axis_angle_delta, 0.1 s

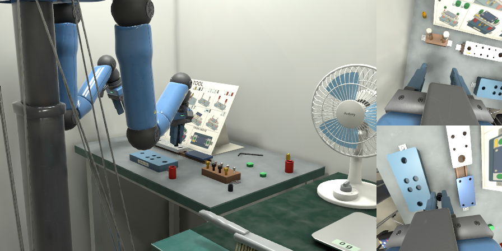R 382 -18 85, 2 17 -99, 100 -5 1, 15. L 372 320 142, 34 0 -94, 1 -100 0, 61. Base. Camera -602 -1268 511, 62 75 -23, 77 -64 0

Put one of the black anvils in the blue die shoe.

right position: -4.1 3.5 0.0; rotation: 0.15 0.19 0.97 2.1; gripper: 0.0
left position: 0.0 0.0 0.0
base: 0.0 0.0 0.0
